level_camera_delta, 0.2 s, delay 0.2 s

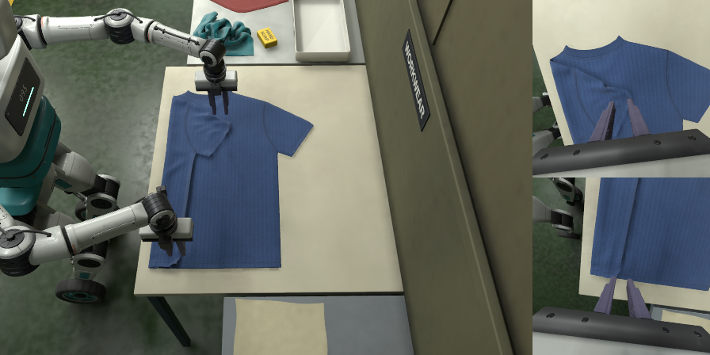R -251 1217 501, 0 100 1, 100 0 1, 25. L -155 1216 1009, 0 100 0, 100 0 1, 29. Base. Camera 1310, 0 85 52, 100 0 0

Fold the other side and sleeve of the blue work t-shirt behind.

R501501500500500500500 L501501500500500500500 B566500501
